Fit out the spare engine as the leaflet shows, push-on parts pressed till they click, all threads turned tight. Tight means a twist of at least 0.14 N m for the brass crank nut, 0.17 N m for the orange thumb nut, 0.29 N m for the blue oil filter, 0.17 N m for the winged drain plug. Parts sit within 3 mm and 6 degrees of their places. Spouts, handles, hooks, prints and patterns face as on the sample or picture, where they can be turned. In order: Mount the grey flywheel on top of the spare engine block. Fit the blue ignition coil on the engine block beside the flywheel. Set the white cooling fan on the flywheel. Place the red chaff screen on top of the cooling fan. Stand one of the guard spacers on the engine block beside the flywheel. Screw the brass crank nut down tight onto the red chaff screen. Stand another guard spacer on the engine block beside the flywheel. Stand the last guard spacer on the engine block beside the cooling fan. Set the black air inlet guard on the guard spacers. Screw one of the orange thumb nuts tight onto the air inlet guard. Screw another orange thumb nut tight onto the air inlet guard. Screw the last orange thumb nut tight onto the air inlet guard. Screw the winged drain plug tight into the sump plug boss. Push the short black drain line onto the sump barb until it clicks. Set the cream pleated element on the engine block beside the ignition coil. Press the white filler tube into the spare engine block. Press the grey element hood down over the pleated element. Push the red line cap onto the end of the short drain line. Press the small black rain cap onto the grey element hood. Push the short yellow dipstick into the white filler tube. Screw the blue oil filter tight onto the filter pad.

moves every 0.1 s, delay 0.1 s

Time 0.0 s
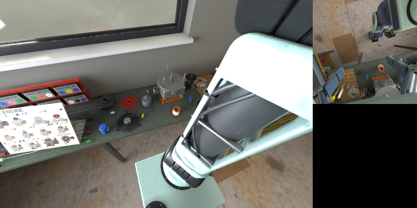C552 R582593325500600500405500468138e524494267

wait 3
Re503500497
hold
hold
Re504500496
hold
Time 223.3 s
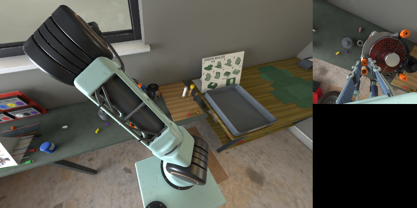C552 R433617371500600500558500582032e465520294

R500499500500459500500
R501498500500450500500
R501498500500447500500
R500498500500448499500
R500499500500449499500
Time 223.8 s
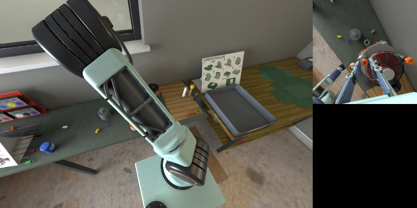C552 R433617371500600501490499600031e470517297

R500500500500448500500
R500500500500448500500
R500500500500447500500
R500500500500448499500
R500500500500448499500
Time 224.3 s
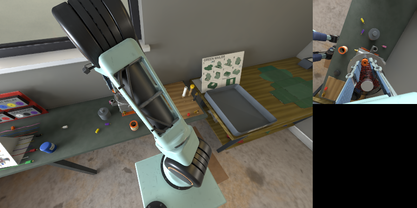C552 R433617371500600501412499547031e476514301

R500500500500447500500
R500500501500447500500
R500500500500449500500e506500506
R500500500500447499500
R500500500500447499500
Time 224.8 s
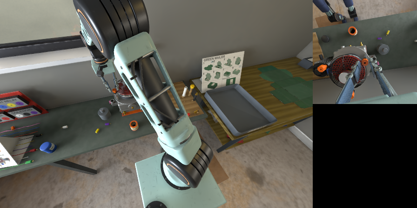C552 R433617371499600501412500453031e482513305

R500500501500449500500
R500500500500448500500
R500500499500448499500
R500500500500448499500
R500501500500448499500
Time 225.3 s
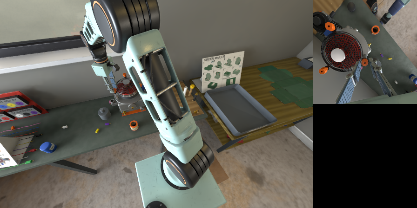C552 R433616371499600501491501400032e486513309

R500501500499448500500
R500501500499448500500
R501501500500455500469
R500501499500492500500
R500501500500533500500
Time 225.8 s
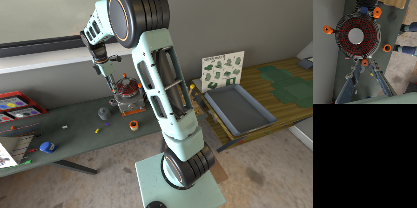C552 R433617371500600500575500434030e491514313

R500500499500553500500
R500500500500555500500
R500500500500556500500
R500500500500556500500e488499489
R500500500500555501500
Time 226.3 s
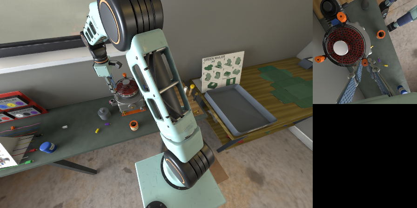C552 R433617371500600500500500400023e487513310

R500500500500555501500
R500500500500556500500
R500500500500556500500
R500500500500556501500
R500500500500555501500
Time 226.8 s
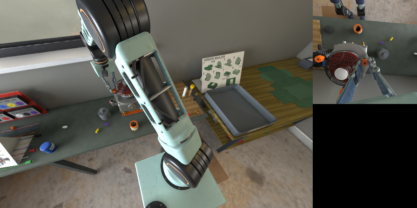C552 R433617371500600500414500450023e481514305

R500500500500556501500
R500500500501556501500
R500500500501555501500
R500500500501556501500
R500500500501556501500e487503489
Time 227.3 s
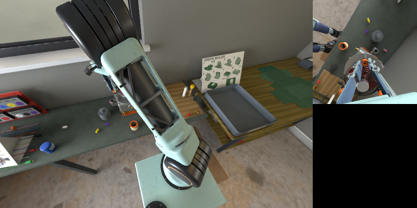C552 R433617371501600500413501549023e476515301

R500500500501555501500
R500500500501556501500
R500500500501555500500
R500500499501555500500
R500500499501552500500
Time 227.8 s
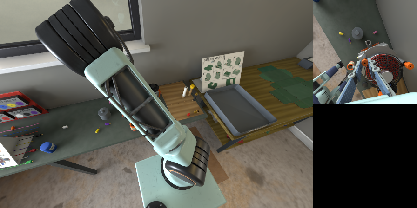C552 R433618371500600499510501600023e468518296

R500500499501532500500
R500499499501511499500
hold
hold
R500499499501500499510
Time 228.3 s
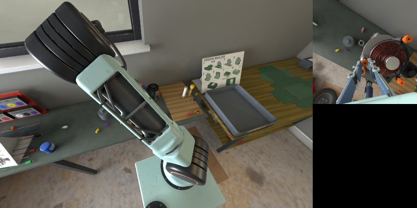C552 R433618371500600500548500588023e466519295

R500499499501498499508
R500499499501479499500
R500499500500459499500
R501499501500450499500
R500499501500447500500
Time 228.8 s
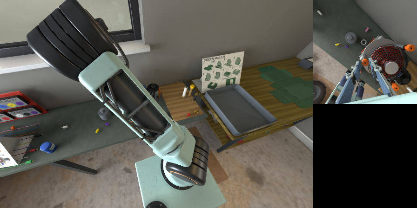C552 R433617371500600500520500598031e468518296

R500499500500448500500
R500500500500448499500
R500500500500447499500e508497505
R500500500500447500500
R500500500500448500500
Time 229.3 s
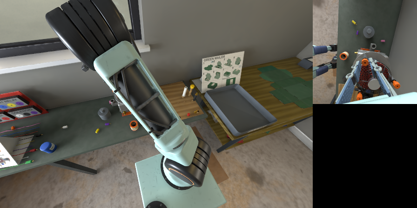C552 R433617371500600501422500563031e475515300

R500500500500448500500
R500500500500448499500
R500500500500447499500
R500500501500448500500
R500500501499449500500
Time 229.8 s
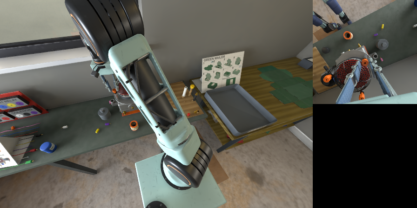C552 R433617371500600501402500479031e480514304

R500500500500448499500
R500500500500447499500
R500500499500447500500
R500500500500447500500
R500500500500448499500
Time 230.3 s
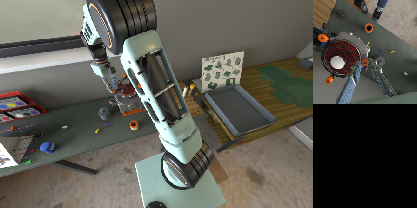C552 R433617371499600501464500407031e485513308

R500500500500448499500
R500501500499448500500e506502506
R500501500499448500500
R500501500500449500500
R500502500500455500469
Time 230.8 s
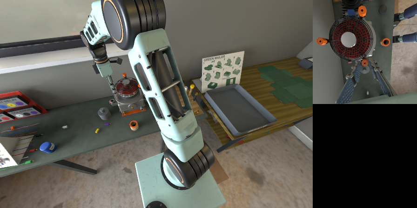C552 R433617371500600500557500418031e489514312

R501502500500492500500
R500501500500532500500
R500500499500552500500
R500500500500556500500
R500500500500556500500
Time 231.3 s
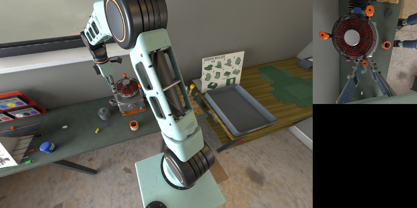C552 R433617371500600500551500414023e489514312

R500500500500555500500
R500500500500555500500
R500500500500555500500
R500500500500557501500
R500500500501556501500
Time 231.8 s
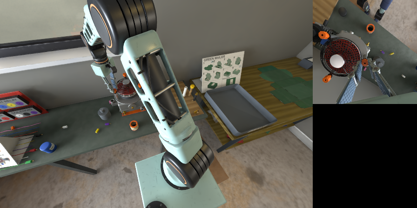C552 R433617371500600500451500413023e484514308

R500500500501556501500
R500500500500556501500e488501490
R500500500500555501500
R500500500500556501500
R500500500500555501500
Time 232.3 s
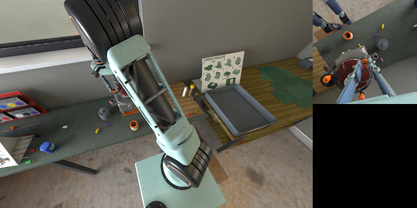C552 R433618371500600501400500499023e478514303

R500499500501554501500
R500499500501555501500
R500499500501556501500
R500499500501556501500
R500499500501555501500
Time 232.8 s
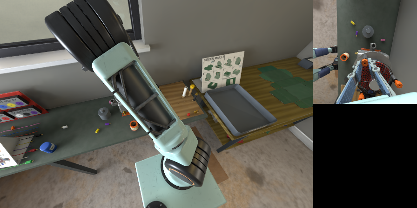C552 R433618371501600500449501586023e472516299

R500499499501556501500
R500499499501552500500e487505488
R500499499501532500500
R500499499501511500500
hold
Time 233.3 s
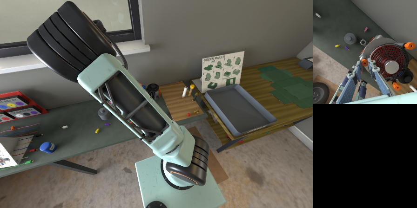C552 R433618371500600500536500593023e467519295

hold
R500499499501500499510
R500499499501498499508
R500499500501479500500
R500499501500459500500
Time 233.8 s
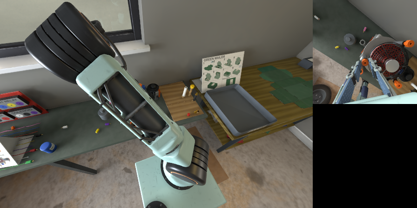C552 R433617371501600500537500593034e466519295

R501499501500450499500
R500499500500448499500
R500500499500447500500
R500500500500447500500
R500500501500448500500
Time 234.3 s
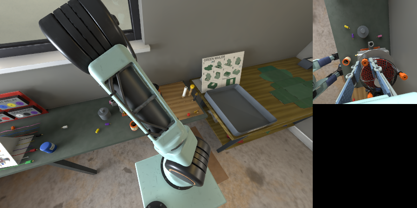C552 R433617371500600501452499587031e473516298

R500500500500448500500
R500500500500448499500
R500500500500448499500
R500500500500448500500
R500500500499448500500e508499506
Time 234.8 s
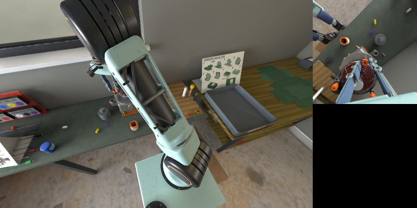C552 R433617371500600501400500508031e479514303

R500500500500447499500
R500500500500447499500
R500500500500448500500
R500500501500448500500
R500500500500448499500
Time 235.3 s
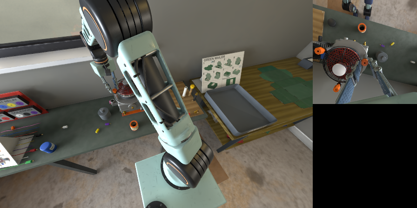C552 R433617371499600501447500415031e484513307

R500500500500449499500
R500500500500448500500
R500500500499448500500
R500500500500447499500
R500501500500449499500
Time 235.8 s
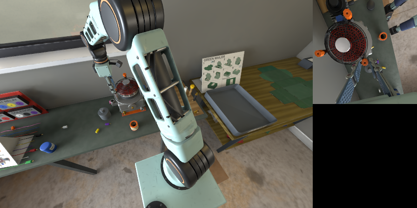C552 R433617371500600500541500409031e489514312

R500502499500448500500
R501502500500454500469
R501501500500493500500
R499500500500534500500
R500500500500553500500e488499490
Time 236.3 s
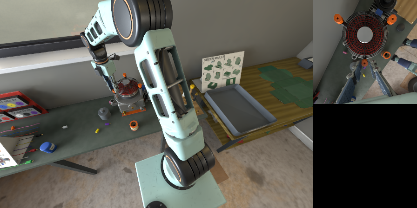C552 R433618371500600500586500449025e492514314

R500500500500557501500
R500500500500556501500
R500500500500555500500
R500500500500555500500
R500500500500556501500
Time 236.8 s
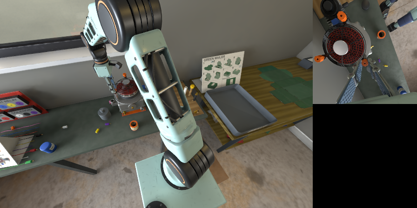C552 R433618371500600500501500400024e486514310

R500500500500556501500
R500500500500555501500
R500500500500555501500
R500500500500554501500
R500499500500541501500
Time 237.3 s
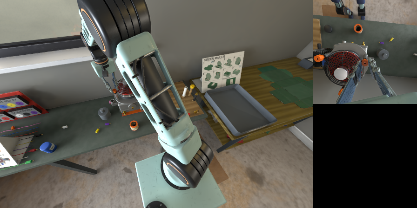C552 R433618371500600500414500448024e482514305

R500499500500526501500
R500499500500519501500e494500494
R500499500501518501500
R500499500501518501500
R500499500500521501500
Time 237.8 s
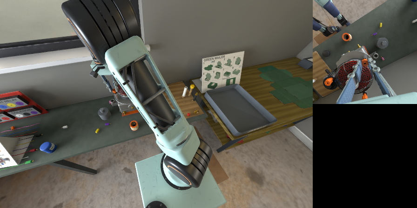C552 R433618371500600501400500505024e477515302

R500499500500534501500
R500499500501547501500
R500499500501554501500
R500499500501555501500
R500499500501556501500
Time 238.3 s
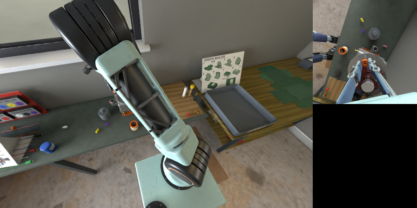C552 R433618371501600500425501566024e474516300

R500499500501556501500
R500499500502556501500
R500499499502552501500
R500499499502533500500
hold
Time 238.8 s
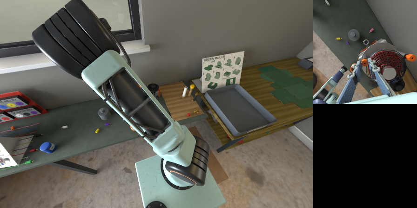C552 R433618371500600499517501598024e468518296

R500499499501502500500
hold
hold
R500499499501500500510
R500499499501498499507
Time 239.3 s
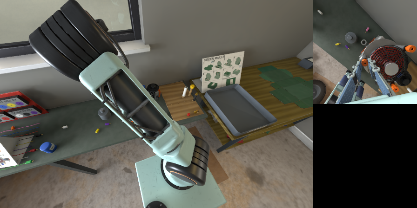C552 R433618371500600500528501596024e467519296

R500498499501479499500
R500499500501458500500
R501499501500450500500
R500499500500447500500
R500500500500448500500
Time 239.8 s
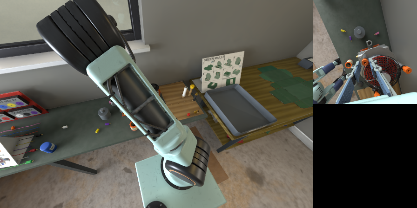C552 R433617371500600500468500595031e471517298

R500501500500448499500e508497505
R500501501500447499500
R500502500500454500469
R501501500500492500500
R500500500500532500500
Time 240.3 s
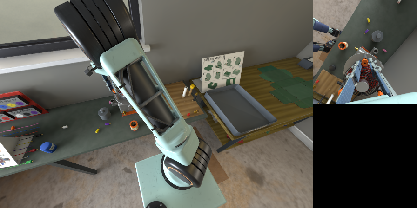C552 R433618371500600501409500541025e476515301

R500499500500551500500
R500499500500553501500
R500499500500553501500
R500500500500487500500
hold
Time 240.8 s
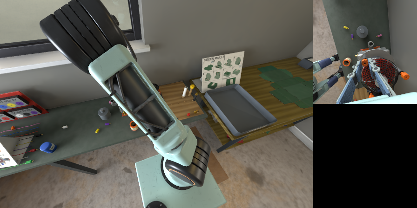C552 R433618371500600500450500587024e473516299

hold
hold
hold
R500500500500507500500
R500500500500515500500
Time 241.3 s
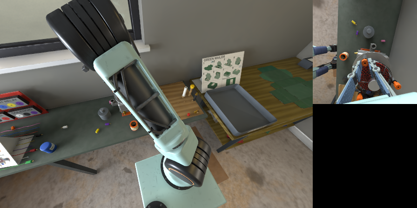C552 R433618371500600500438500578024e473516300

R500500500500519500500
R500500500500519500500
R500500500500519500500
R500500500501519500500
R500500500501519500500
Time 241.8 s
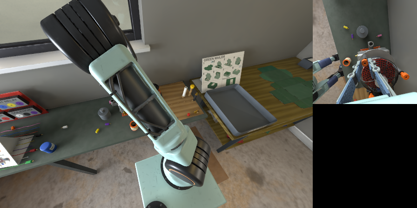C552 R433618371500600500466500594024e472516299

R500500500501518501500
R500500500501512501500
hold
hold
R500500500501502500510
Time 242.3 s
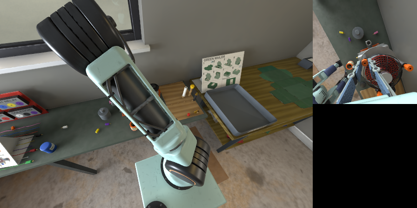C552 R433618371500600500485500599024e471517298

R500500500501502500507
hold
hold
hold
hold
R500493500
